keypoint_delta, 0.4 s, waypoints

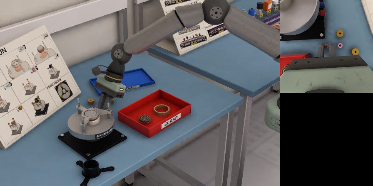R -155 930 1433, -34 88 -33, -70 0 71, 14. Base. Camera 1810, -1 51 86, 100 2 0

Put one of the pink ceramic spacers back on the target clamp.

R490369451462500538493500525 B500500500
